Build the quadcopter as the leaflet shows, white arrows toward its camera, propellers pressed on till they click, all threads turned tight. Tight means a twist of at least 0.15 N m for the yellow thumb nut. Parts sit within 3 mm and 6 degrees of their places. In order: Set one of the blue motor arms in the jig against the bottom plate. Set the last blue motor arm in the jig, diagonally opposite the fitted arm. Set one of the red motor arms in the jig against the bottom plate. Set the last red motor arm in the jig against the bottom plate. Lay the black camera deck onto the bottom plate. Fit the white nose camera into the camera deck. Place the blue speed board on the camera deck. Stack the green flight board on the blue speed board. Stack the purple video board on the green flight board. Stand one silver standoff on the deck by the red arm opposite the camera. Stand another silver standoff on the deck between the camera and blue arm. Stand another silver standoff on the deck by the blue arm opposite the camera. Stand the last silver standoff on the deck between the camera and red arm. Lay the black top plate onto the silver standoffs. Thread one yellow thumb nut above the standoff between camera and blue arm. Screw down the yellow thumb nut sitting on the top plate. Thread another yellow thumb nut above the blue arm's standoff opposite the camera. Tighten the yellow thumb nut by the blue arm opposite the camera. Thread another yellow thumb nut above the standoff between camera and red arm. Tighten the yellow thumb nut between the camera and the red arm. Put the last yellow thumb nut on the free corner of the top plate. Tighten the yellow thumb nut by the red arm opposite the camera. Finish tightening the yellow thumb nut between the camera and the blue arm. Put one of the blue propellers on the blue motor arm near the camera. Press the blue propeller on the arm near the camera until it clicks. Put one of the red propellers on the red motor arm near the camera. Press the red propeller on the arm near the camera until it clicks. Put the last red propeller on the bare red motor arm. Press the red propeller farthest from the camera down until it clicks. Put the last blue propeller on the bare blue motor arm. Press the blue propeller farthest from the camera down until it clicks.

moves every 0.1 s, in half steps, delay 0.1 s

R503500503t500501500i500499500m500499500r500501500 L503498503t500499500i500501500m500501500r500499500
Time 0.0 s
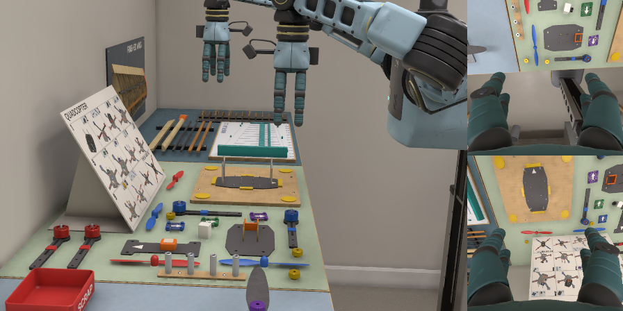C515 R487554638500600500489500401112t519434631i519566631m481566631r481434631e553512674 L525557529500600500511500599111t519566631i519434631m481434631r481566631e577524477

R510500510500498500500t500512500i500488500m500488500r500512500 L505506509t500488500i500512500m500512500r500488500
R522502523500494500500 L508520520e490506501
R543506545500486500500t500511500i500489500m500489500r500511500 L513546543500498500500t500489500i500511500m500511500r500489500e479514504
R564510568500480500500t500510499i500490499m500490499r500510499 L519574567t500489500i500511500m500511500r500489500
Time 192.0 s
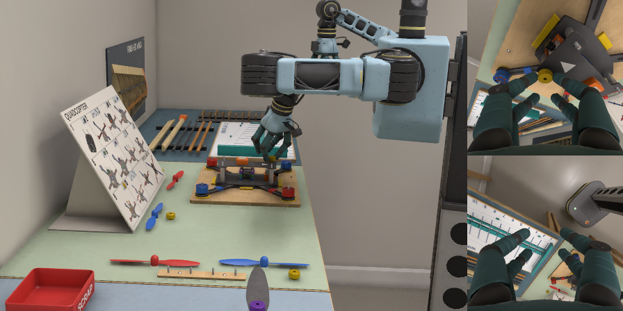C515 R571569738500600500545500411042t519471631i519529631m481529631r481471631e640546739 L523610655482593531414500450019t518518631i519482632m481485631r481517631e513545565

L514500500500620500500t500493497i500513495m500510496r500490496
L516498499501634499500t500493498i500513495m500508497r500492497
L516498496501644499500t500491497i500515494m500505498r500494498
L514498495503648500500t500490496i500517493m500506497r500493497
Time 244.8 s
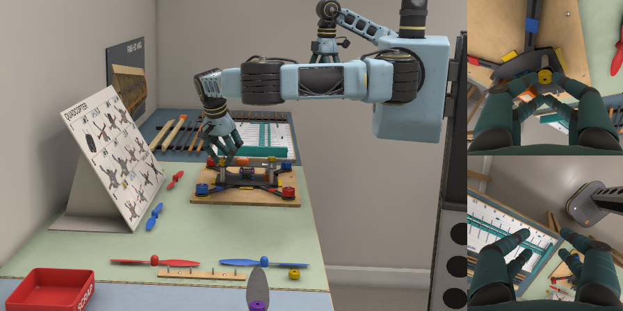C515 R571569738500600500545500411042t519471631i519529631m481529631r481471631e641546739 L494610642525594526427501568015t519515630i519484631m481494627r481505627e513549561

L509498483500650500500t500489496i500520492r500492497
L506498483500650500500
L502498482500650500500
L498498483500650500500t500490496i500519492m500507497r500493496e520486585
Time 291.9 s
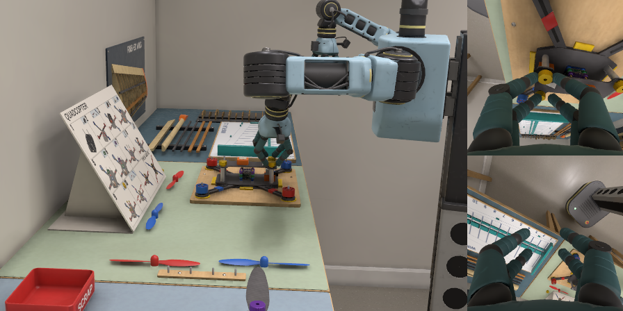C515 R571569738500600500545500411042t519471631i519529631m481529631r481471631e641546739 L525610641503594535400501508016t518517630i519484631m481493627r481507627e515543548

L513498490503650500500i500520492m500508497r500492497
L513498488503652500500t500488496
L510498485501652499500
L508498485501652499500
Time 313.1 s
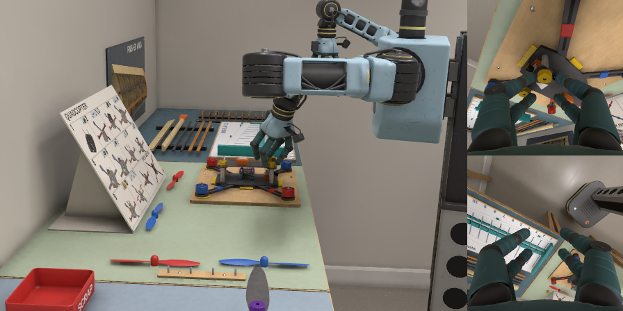C515 R571569738500600500545500411042t519471631i519529631m481529631r481471631e641546739 L522610640476593527426500433027t518522631i519478631m481478631r481522631e514544553

hold
hold
hold
L501498499500504500500t500494500i500505500m500505500r500496501
L501498499500512500500
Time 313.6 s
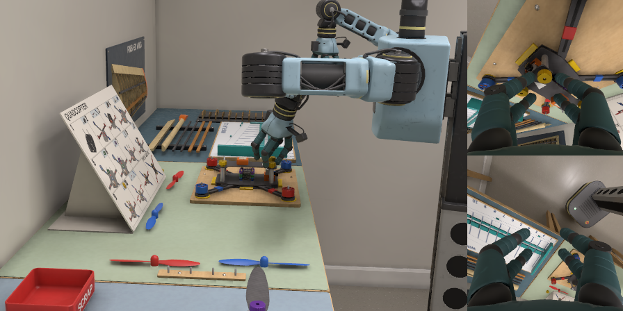C515 R571569738500600500545500411042t519471631i519529631m481529631r481471631e641546739 L522610640475593526427500431027t518522631i519478631m481478631r481521631e514544554

L503498500500526500500t500494500i500505500m500505500r500496500e502492493
L504500502501544499500t500498500m500502500
L507500502501570499500t500495498i500508497m500507497r500493497
L511500503500594500500t500490496i500515494m500514495r500486495
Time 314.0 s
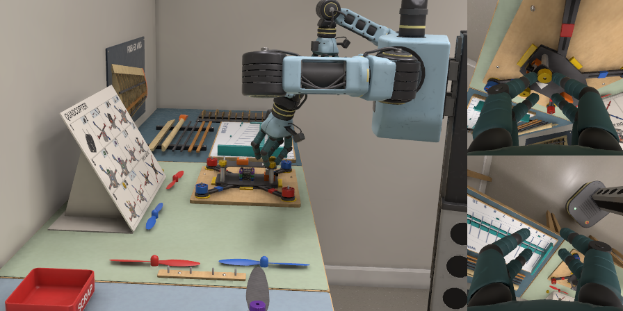C515 R571568738500600500545500411042t519471631i519529631m481529631r481471631e641545739 L522610641480593530417500444019t518517632i519482632m481483631r481518631e514543551

L513500502500614500500t500487494i500520491m500518492r500482492
L514498500500626500500i500519492r500486494
L514498498501632499500t500487495i500520492m500509496r500491496
L516498493503636500500
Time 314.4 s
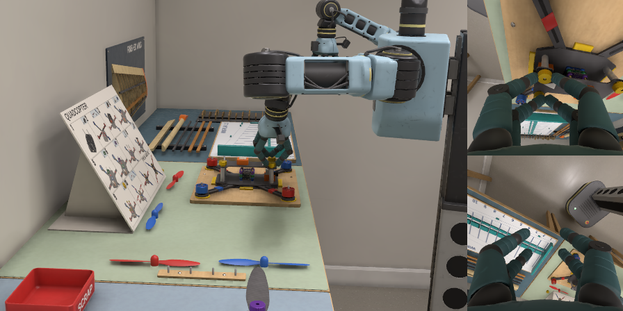C515 R571569738500600500545500411042t519471631i519529631m481529631r481471631e641545739 L525610641502594535400500505016t518515630i519483631m481494627r481506627e515544548

L514498492503638500500
L514498489503638500500
L512498486501638499500
L510498485501636499500
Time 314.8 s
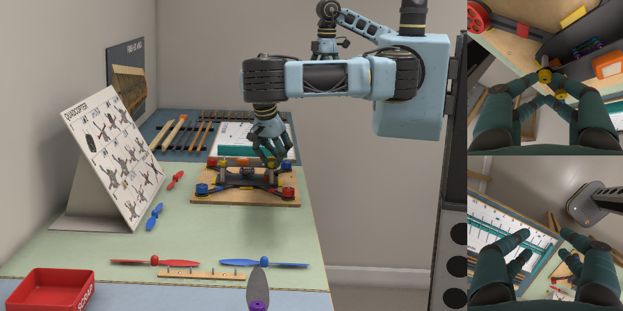C515 R571569738500600500545500411042t519471631i519529631m481529631r481471631e641545739 L527610640526594523433501574016t518516631i519484631m481494627r481506627e514547553

L506498483501636499500
L505498485501630499500
L505498487500594500500
L505498490500552500500
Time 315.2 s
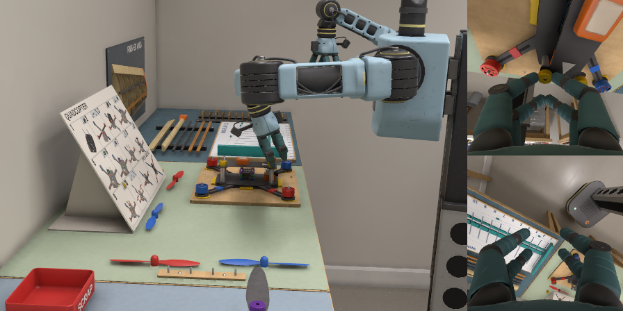C515 R571569738500600500545500411042t519471631i519529631m481529631r481471631e641545739 L528610638536593499502501600015t519516631i519484631m481494627r481506627e513548563

hold
hold
hold
hold
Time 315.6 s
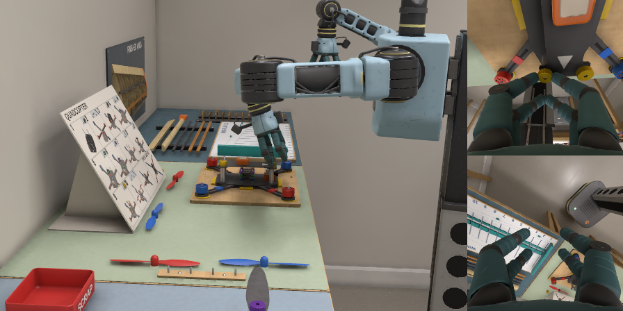C515 R571569738500600500545500411042t519471631i519529631m481529631r481471631e641545739 L528610637536593493517501599015t519516631i519484631m481494627r481506627e513548564

L500498497501496501500t500493497i500510496m500504498r500496498
L501498499501488501500t500501500i500501500m500499500r500499500
L501498499501474501500t500502500i500498500m500498500r500502500e499492487
L501500501500456500500t500504500i500496500m500496500r500504500
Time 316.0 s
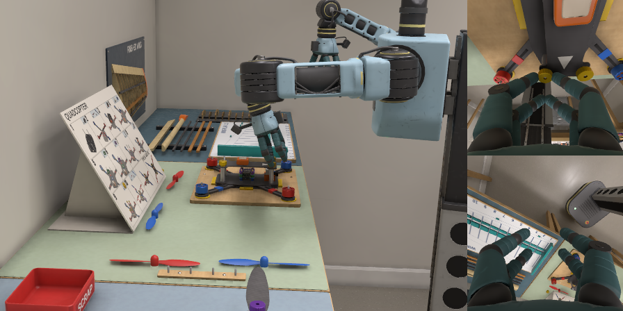C515 R571569738500600500545500411042t519471631i519529631m481529631r481471631e641545739 L528610637536593496511500599018t519518631i519483631m481493627r481507627e513548563

L501500504500430500500t500505500i500495500m500492501r500509501
L498500507500406500500t500505500i500495500m500489503r500511503
L497498508500386500500t500502500i500498500m500490503r500510503
L495498510500374500500i500499500m500492503r500508503
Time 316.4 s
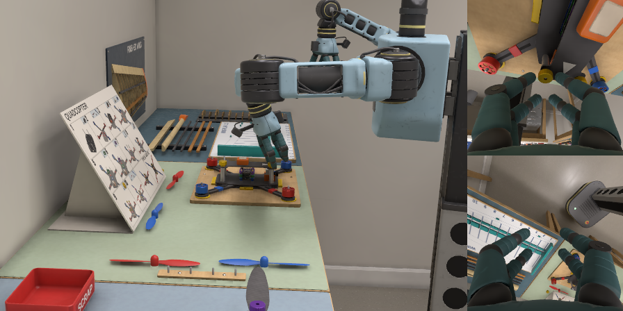C515 R571569738500600500545500411042t519471631i519529631m481529631r481471631e641545739 L528610639533593512464500593028t519523631i519478631m481484629r481517629e514547556

L494498508500368500500
L493498507500366500500m500497501
L490498504500364500500m500498500
L489498502501364499500r500501500
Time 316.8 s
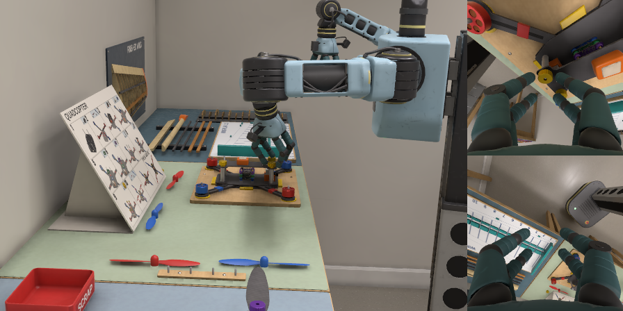C515 R571569738500600500545500411042t519471631i519529631m481529631r481471631e641545739 L526610641515594531410500543028t519522631i519478631m481479631r481521631e515544548

L487498501501364499500m500499500e500478497
L487498498503366500500e498484518
L487498495501366501500e495492535
L490500493501372501500e493498545
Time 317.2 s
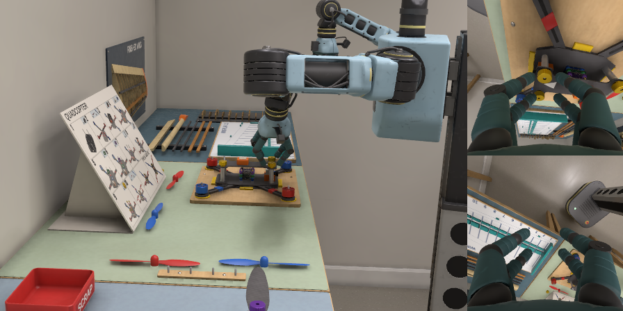C515 R571569738500600500545500411042t519471631i519529631m481529631r481471631e641546739 L523610641489594533405500468028t519522631i519478631m481478631r481522631e514541550

L492498494501406501500
hold
L500498497501480499500
hold
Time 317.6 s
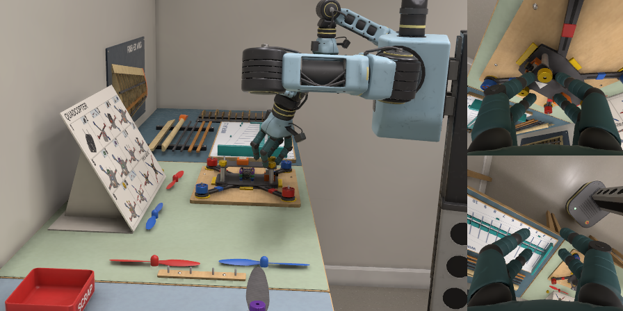C515 R571569738500600500545500411042t519471631i519529631m481529631r481471631e641545739 L522610641476593527426500433028t519522631i519478631m481478631r481522631e514541554

hold
hold
L503500497500502500500t500490500i500505500m500510500r500490500
L503500497500506500500
L503500497500510500500t500496500i500505500m500505500r500495500
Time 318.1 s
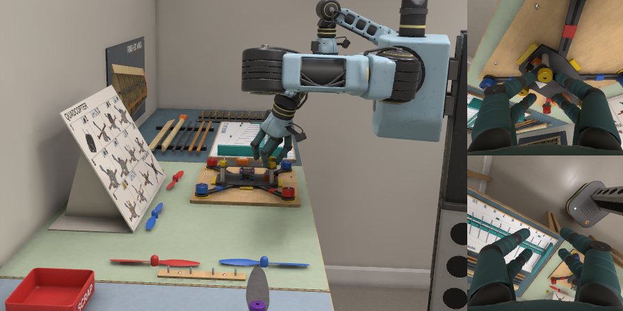C515 R571569738500600500545500411042t519471631i519529631m481529631r481471631e641545739 L522610641476593527426500433022t519518631i519480631m481482631r481518631e514542554

L504500499500514500500t500501500i500505500m500504500r500496500
L504500502501522501500t500493497i500511496m500509496r500491496
L504500502501530501500t500480491i500528486m500526486r500474486
L506500500500544500500t500469483i500540473m500538472r500462472
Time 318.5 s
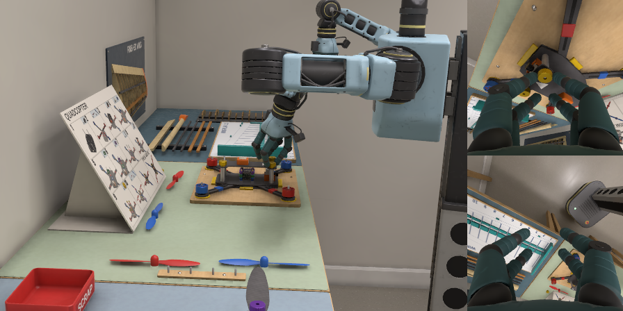C515 R571569738500600500545500411042t519471631i519529631m481529631r481471631e641545739 L522610641479593529420500440017t519517631i519483631m481490630r481510630e514542553

L507498499500558500500i500540473m500531476r500469476
L510498499500570500500t499476488i500533480m500523484r500477484e505496479
L511498500500578500500t499475487i500536477m500526481r500474481e503494480
L511498498500582500500t499474486i500538475m500528480r500472480
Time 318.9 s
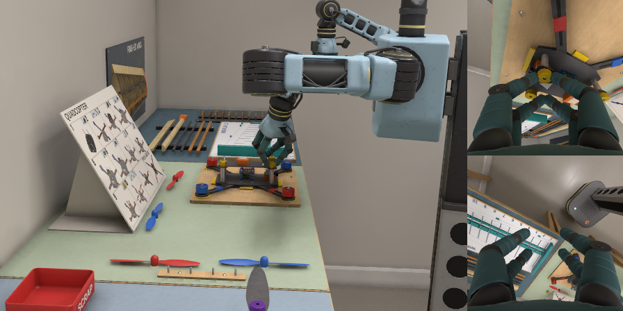C515 R571569738500600500545500411042t519471631i519529631m481529631r481471631e641546739 L523610641489593534405500469014t519515630i519484631m481495627r481505627e515541549

L511498498500582500500t500472485i500539473m500529478r500471478
L511498498503582500500t500471483i500541471m500531476r500469476
L511498498501582499500
L511498495500582500500t499472484i500540472
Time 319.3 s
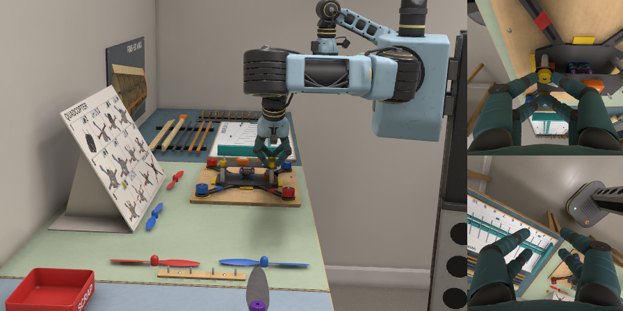C515 R571569738500600500545500411042t519471631i519529631m481529631r481471631e641545739 L525610642506593535401500516014t519514630i519484631m481495627r481505627e515542547

L510498493500582500500m500530476r500470476
L510498493501582501500
L510498490500582500500t499472484i500541471m500531476r500469476
L510498490501582501500
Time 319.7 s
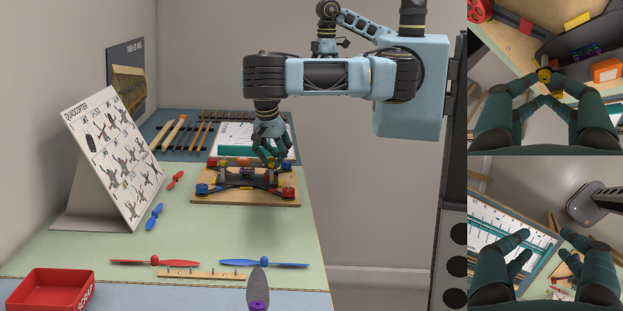C515 R571569738500600500545500411042t519471631i519529631m481529631r481471631e641545739 L527610641521593529419500559014t519514630i519484631m481495627r481505627e514545550

L509498489500582500500
L509498489500584500500
L506498489500584500500
L505498487500582500500
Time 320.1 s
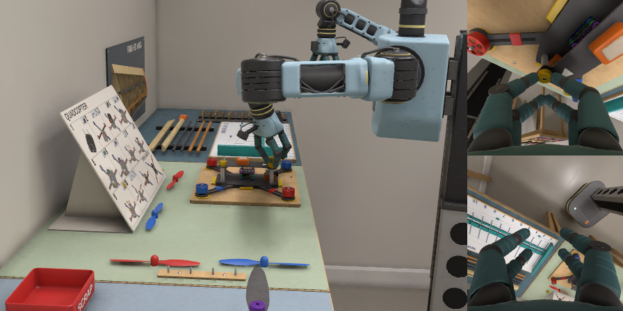C515 R571569738500600500545500411042t519471631i519529631m481529631r481471631e641545739 L528610640532593516454500589014t519514630i519484631m481495627r481505627e514547556

L505498487500582500500
L503498486501582501500e499498545
L502498487501582501500e500496547
L502498487500578500500e501496545
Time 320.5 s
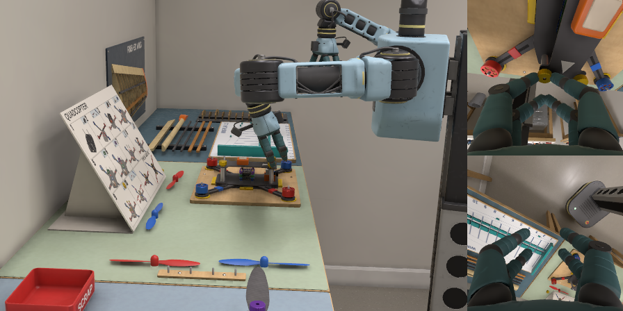C515 R571569738500600500545500411042t519471631i519529631m481529631r481471631e641545739 L528610638536593500500500600014t519514630i519484631m481495627r481505627e513547563

Re496502501 L500498489500572500500e502496542
L500498489500566500500
L503498497500492500500
L503498500500470500500
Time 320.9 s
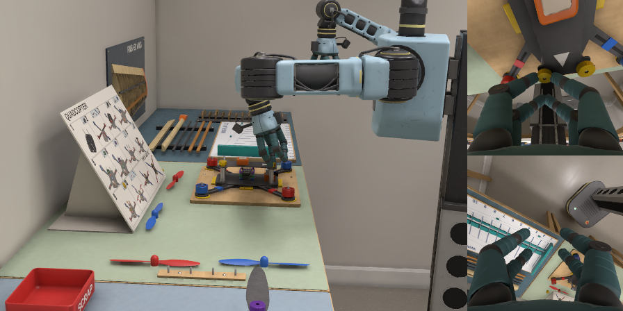C515 R571569738500600500545500411042t519471631i519529631m481529631r481471631e641546739 L528610636534593486538500592014t519514630i519484631m481495627r481505627e514547568

hold
hold
hold
hold
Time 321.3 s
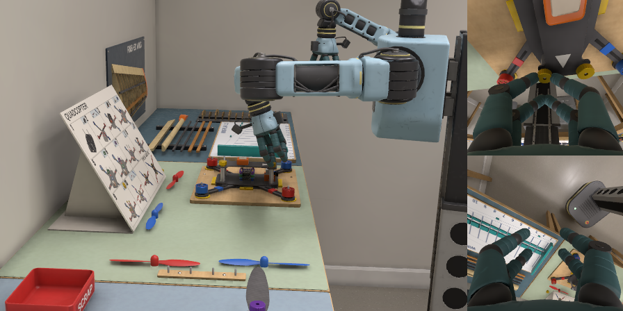C515 R571569738500600500545500411042t519471631i519529631m481529631r481471631e641546739 L528610637536593491523500597014t518514630i519484631m481495627r481505627e513547566

L502498496501500501500i500542469
L502498496501510501500
L500498494501518501500
L502498493500526503500
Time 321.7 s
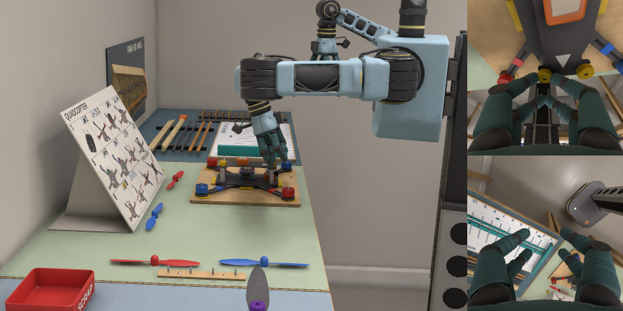C515 R571569738500600500545500411042t519471631i519529631m481529631r481471631e641546739 L528610637535593491526500597014t518514630i519484631m481495627r481505627e514547566

L502498493500528503500
L500496494501520501500
L500496494501512501500
hold
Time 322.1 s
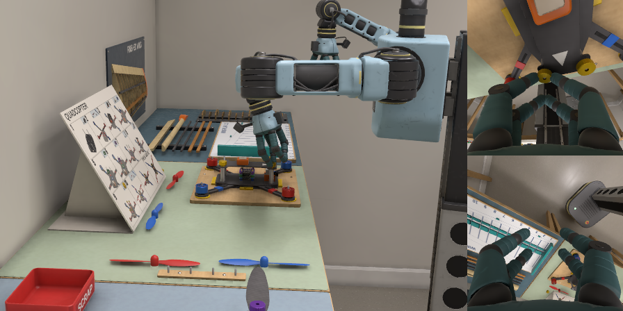C515 R571569738500600500545500411042t519471631i519529631m481529631r481471631e641546739 L528610636533593486539500592014t519514630i519484631m481495627r481505627e514547568

hold
hold
L502498496500514500500
L499498493500540500500
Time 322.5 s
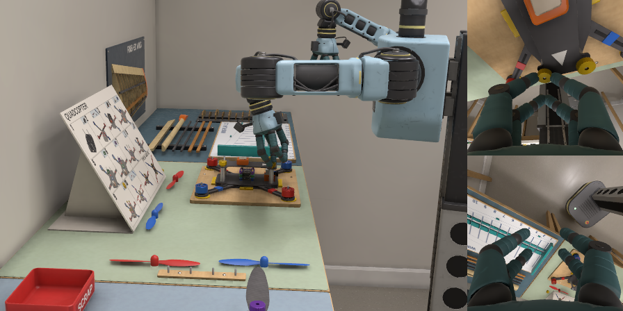C515 R571569738500600500545500411042t519471631i519529631m481529631r481471631e641546739 L528610636532593485541500591014t519514630i519484631m481495627r481505627e514547568

L499498493500554500500
L499496493500554500500
L499498493501546501500
L497498494501540501500
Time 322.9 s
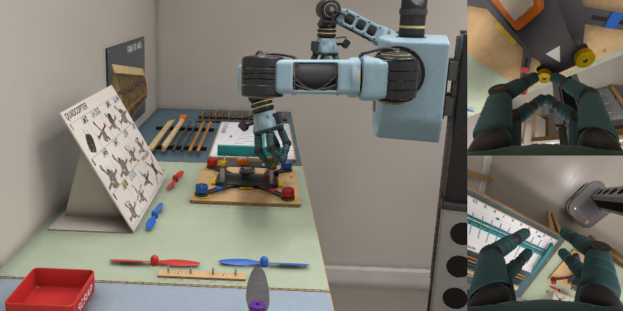C515 R571569738500600500545500411042t519471631i519529631m481529631r481471631e641546739 L528610635527593477565500576014t519514630i519484631m481495627r481505627e514546572

L499498496501534501500
L499496496500526500500
L499496496500520500500
L500498497500516500500
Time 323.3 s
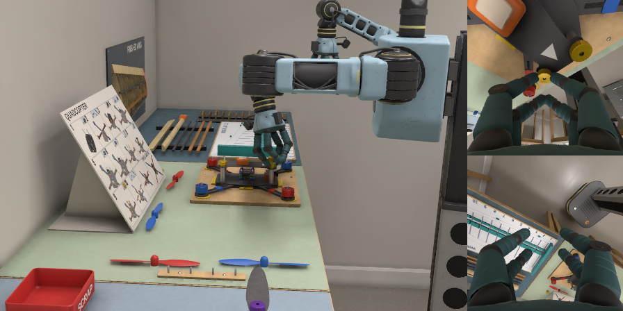C515 R571569738500600500545500411042t519471631i519529631m481529631r481471631e641546739 L527610635523593473577500564014t519514630i519484631m481495627r481505627e514546574

L500498497500514500500t499473485
L500498497501512501500
L500498497501510501500
hold
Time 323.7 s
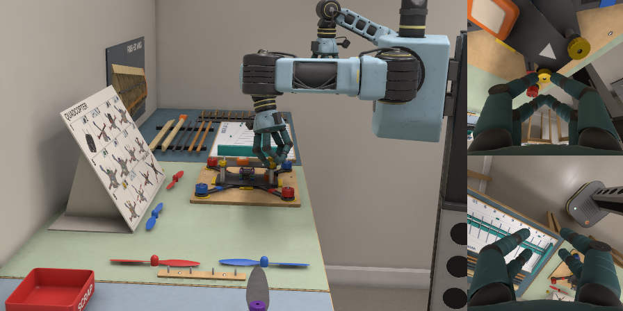C515 R571569738500600500545500411042t519471631i519529631m481529631r481471631e641546739 L527610635521593471581500559014t519514630i519484631m481495627r481505627e515546575

hold
hold
L500496497501504499500
L500496497501514499500
L499498496500526500500
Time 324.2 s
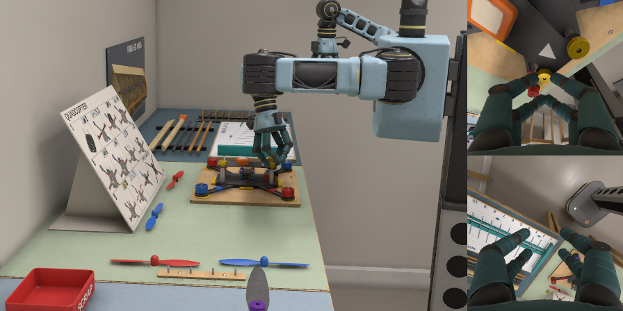C515 R571569738500600500545500411042t519471631i519529631m481529631r481471631e641546739 L527610634520593471582500557014t519514630i519484631m481495627r481505627e515546575

L499498496500534500500
L497498497500536500500
L497496497500528500500
L500496497
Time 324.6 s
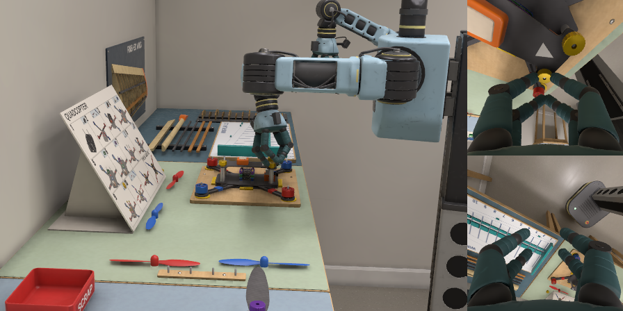C515 R571569738500600500545500411042t519471631i519529631m481529631r481471631e641546739 L526610634514593467591500541014t519514630i519484631m481495627r481505627e515545577

hold
hold
L501498499503504500500
L500498497503514500500
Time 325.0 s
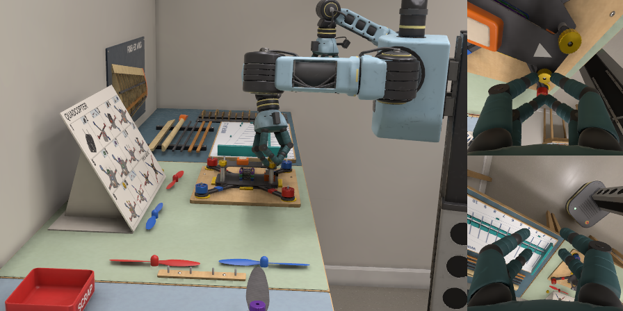C515 R571569738500600500545500411042t519471631i519529631m481529631r481471631e641546739 L526610634514593467592500538014t519514630i519484631m481495627r481505627e515545577

L499498499501526499500t500473486i500542468
L497498497500534500500
L497496497500538500500
L497498497500532500500
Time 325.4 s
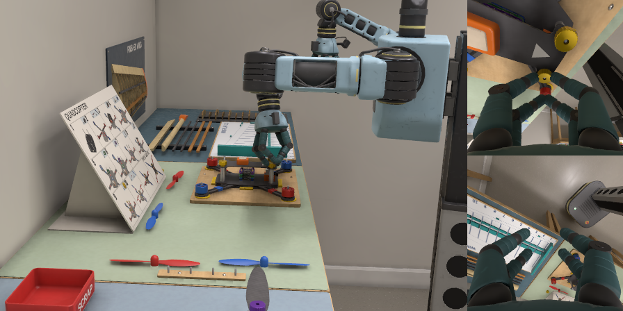C515 R571568738500600500545500411042t519471631i519529631m481529631r481471631e641546739 L526610634509593466597500526014t520514630i519484631m481495627r481505627e515545578

L499498499500524500500
L499498499501518501500
L499498499501516501500
L499498499500514500500
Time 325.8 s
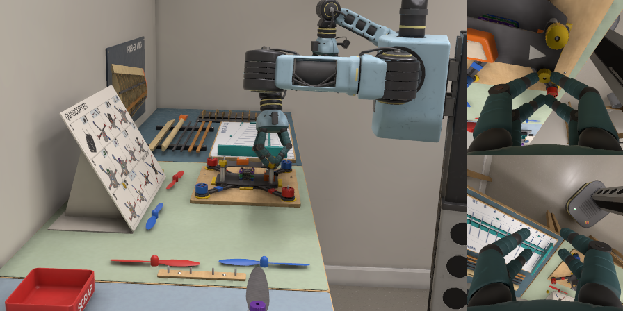C515 R571569738500600500545500411042t519471631i519529631m481529631r481471631e641546739 L525610634504593465599500512014t520514630i519484631m481495627r481505627e515544578

L499498499500514500500
hold
L501498499
hold
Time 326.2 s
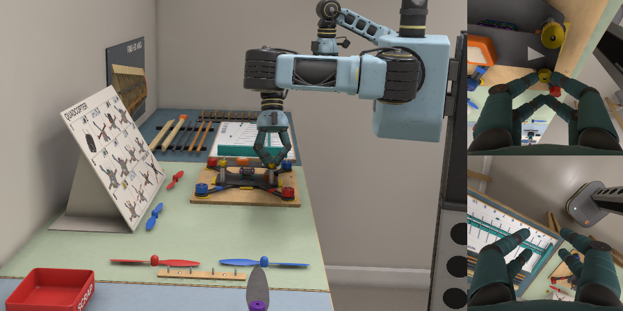C515 R571569738500600500545500411042t519471631i519529631m481529631r481471631e641546739 L525610634502593464600500506014t520514630i519484631m481495627r481505627e515544579

hold
L501496499t499486495i501524488m500517490r500483490
Lt500501500i500501500m500501500r500501500
L501494499t500502500i500498500m500498500r500502500
L501490499t500504500i500496500m500496500r500504500
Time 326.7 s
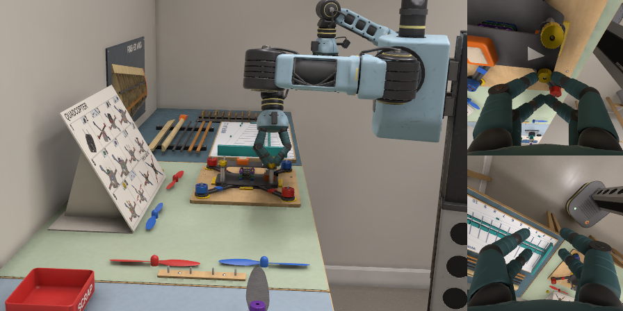C515 R571569738500600500545500411042t519471631i519529631m481529631r481471631e641546739 L525610634502593464600500506018t520516630i519482631m481494628r481507628e515544579

L503480497t499507500i500494499m500489501r500510501
L502472496t499508500i500493499m500487502r500512502
L502476496t499504501i500497500m500488503r500512503
Lm500492502r500508502
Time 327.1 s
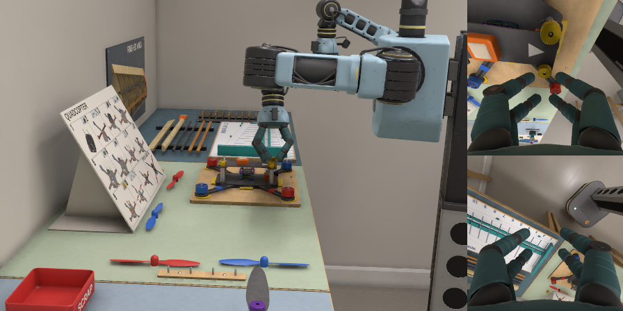C515 R571569738500600500545500411042t519471631i519529631m481529631r481471631e641546739 L525606634502593465600500505031t519524631i519476631m481481630r481519630e515542578

Lm500495501r500505501
Lt499499500r500503501
Lt499500500
hold
L501488499r500501500
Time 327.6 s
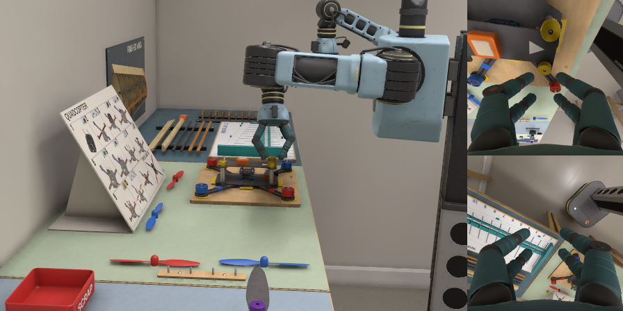C515 R571569738500600500545500411042t519471631i519529631m481529631r481471631e641546739 L525605634502593464600500505030t519523631i519477631m481478631r481522631e515542578

L501470499e503472503
L501452499e504454502
L502444496e506448500
L502450496
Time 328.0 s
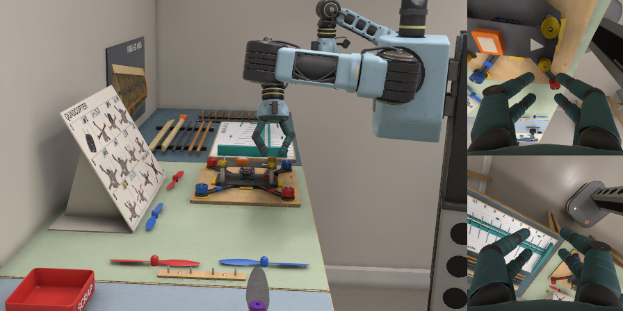C515 R571569738500600500545500411042t519471631i519529631m481529631r481471631e641545739 L525601634502593465600500505030t518523631i519477631m481478631r481523631e516536578

hold
L500486497
hold
L501498499
